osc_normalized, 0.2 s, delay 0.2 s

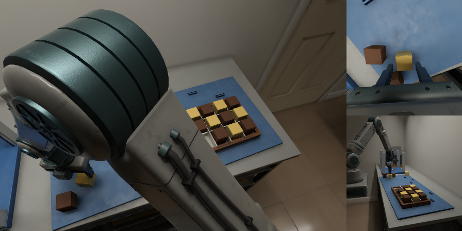R 411 337 88, 0 0 -100, -35 -94 0, 54. Base. Camera 130 134 696, 54 -18 -82, -31 -95 1

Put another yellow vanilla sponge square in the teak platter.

[0.000, 0.001, -0.086, 0.000, 0.000, 0.000, 0.07, 0.000, 0.000, 0.000]
